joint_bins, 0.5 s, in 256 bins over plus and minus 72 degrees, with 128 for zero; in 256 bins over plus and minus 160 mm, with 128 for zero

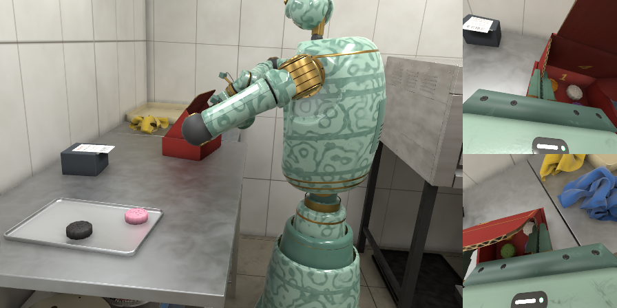R joints 95 38 -99 129 62 -101 126, 516 -115 148, 75 5 -66, 6 -100 -1, 2. L joints 67 26 -94 125 34 -134 144, 499 84 118, 94 11 -32, 12 -99 3, 2. Torso joints 290. Base. Camera -152 1270 445, 36 -89 -30, -92 -39 5

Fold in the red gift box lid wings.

132 128 130 132 140 122 131 46 128 128 128 128 128 128 128 0 128 128 128 128
